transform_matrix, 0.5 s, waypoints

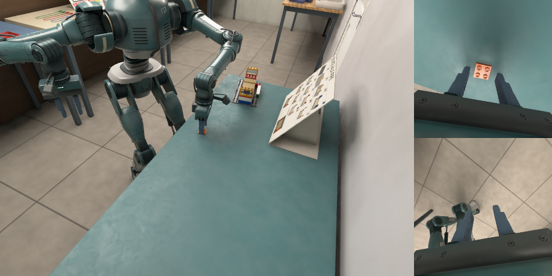R 269 -423 151, 0 0 -100, -28 -96 0, 38. L 492 -16 29, 0 0 -100, 62 -79 0, 49. Base. Camera 1052 -521 632, -54 52 -66, 65 75 5
right matrix: 0.961 -0.278 0.003 0.269 -0.278 -0.961 0.000 -0.423 0.002 -0.001 -1.000 0.151; gripper: 0.038
left matrix: 0.788 0.615 0.002 0.492 0.615 -0.788 -0.002 -0.016 0.000 0.003 -1.000 0.029; gripper: 0.049
base: 0.000 0.000 0.000

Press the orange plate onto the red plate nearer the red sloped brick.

right matrix: 0.961 -0.278 0.002 0.269 -0.278 -0.961 0.000 -0.422 0.002 -0.001 -1.000 0.151
left matrix: 0.788 0.615 0.001 0.490 0.615 -0.788 -0.002 -0.016 -0.001 0.002 -1.000 0.014; gripper: 0.038
